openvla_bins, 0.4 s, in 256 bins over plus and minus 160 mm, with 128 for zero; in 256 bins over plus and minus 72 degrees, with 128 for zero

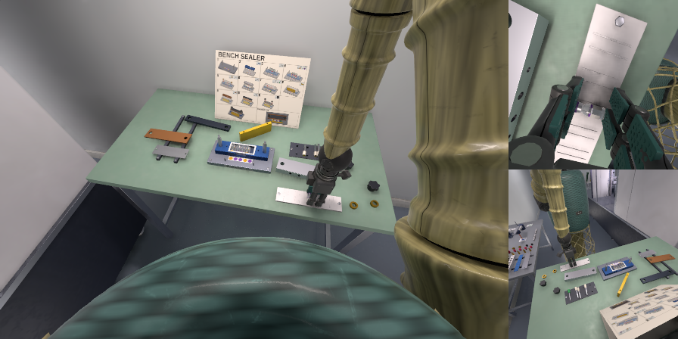R 218 97 746, 0 58 82, -16 80 -57, 37. Base. Head -3 54. Camera 695, 0 -59 -81

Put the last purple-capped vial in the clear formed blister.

126 119 119 128 126 126 71 128 128 128 128 128
